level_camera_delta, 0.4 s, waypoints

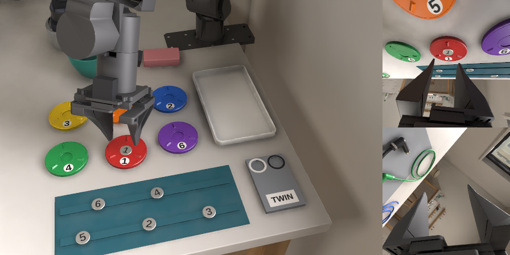R -486 410 314, 63 39 -67, 70 -65 28, 75. L -108 484 415, -11 87 -48, 97 -1 -23, 42. Camera 523, 0 74 67, 100 -1 0

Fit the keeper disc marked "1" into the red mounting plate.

R500500500 L503434522500500501533
